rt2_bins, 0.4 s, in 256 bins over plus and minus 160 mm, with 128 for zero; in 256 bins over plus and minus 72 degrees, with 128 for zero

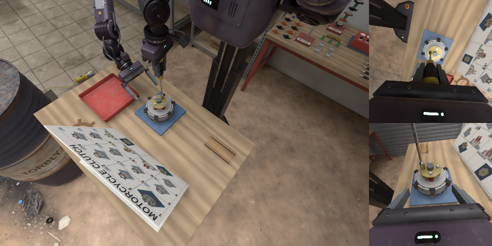R 337 -178 936, 1 84 -54, 100 -1 0, 110. L 316 -89 1102, 1 -1 -100, 97 23 0, 29. Base. Camera 611 255 1539, -38 -28 -88, -65 76 4

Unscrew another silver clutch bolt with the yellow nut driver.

0 128 128 128 128 128 128 0 127 127 128 128 128 219 254 128 128 128
